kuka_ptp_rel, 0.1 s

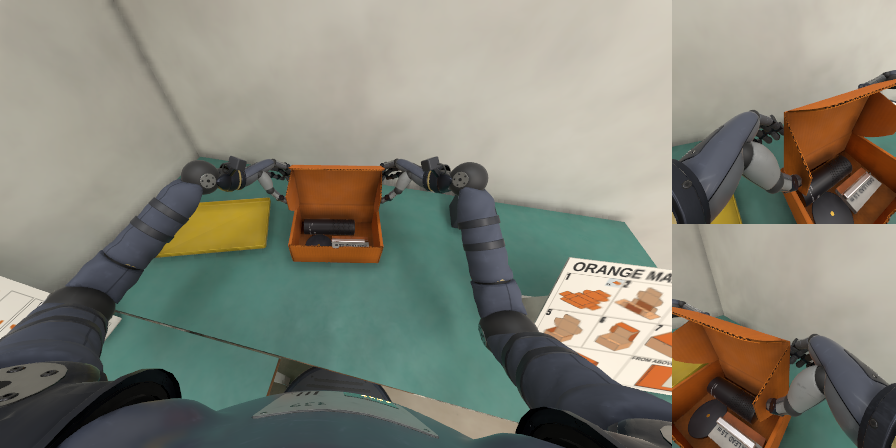R joints 31 16 -13 97 54 -69 16, 607 -80 199, 0 64 -77, 95 24 20, 66, tips 14 7 125, 21 87 125, 4 88 125, -13 88 122, -27 90 109. L joints 32 47 -28 102 71 -48 28, 590 176 194, 7 -63 -77, -97 13 -20, 67, tips 14 -6 125, 21 -88 126, 4 -88 125, -12 -89 122, -27 -89 109. Torso joints 726. Base. Head 5 52. Camera 125 6 630, 62 5 -78, 8 -100 0

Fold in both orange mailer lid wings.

R: PTP_REL {A1 0.01, A2 -0.03, A3 -0.04, A4 0.02, A5 -0.06, A6 -0.01, A7 0.04}
R: GRIP(65.9)
L: PTP_REL {A1 -0.05, A2 -0.03, A3 -0.02, A4 0.11, A5 -0.14, A6 0.02, A7 0.15}
L: GRIP(67.6)
L: SET_thumb({thumb_x 1.2, thumb_y 0.7, thumb_z 0.0})
